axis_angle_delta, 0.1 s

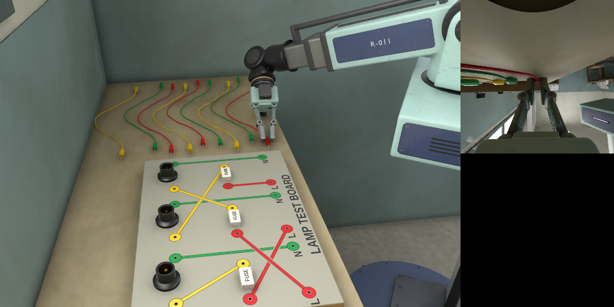R 457 82 -13, -39 72 -57, -88 -48 0, 10. Base. Camera 119 967 528, 38 -76 -53, -90 -44 -2

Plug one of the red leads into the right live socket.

position: 0.0 0.1 0.5; rotation: -0.44 -0.88 0.19 0.1; gripper: 0.0
